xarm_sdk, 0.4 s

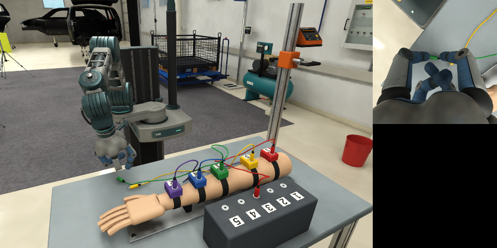R 437 -255 62, -11 16 -98, 99 -3 -11, 0, tips 0 -29 157, 29 0 158, 0 -16 129, 24 0 98. Base. Camera 1150 -339 552, -81 40 -42, 44 90 1
arm.set_servo_cartesian([436.9, -255.3, 62.2, -173.5, -8.8, 87.1])
arm.set_gripper_position(0)
arm.move_thumb(0.0, -28.9, 157.4)
arm.move_index(28.6, 0.0, 157.8)
arm.move_middle(0.0, -15.9, 128.9)
arm.move_ring(23.5, 0.0, 97.9)
base.move(0.0, 0.0, 0.0)

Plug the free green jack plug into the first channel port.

arm.set_servo_cartesian([446.0, -247.5, 59.3, -163.2, -4.9, 114.5])
arm.move_thumb(0.0, -28.7, 157.3)
arm.move_index(28.7, 0.0, 157.8)
arm.move_middle(0.0, -17.9, 126.6)
arm.move_ring(23.5, 0.0, 99.4)
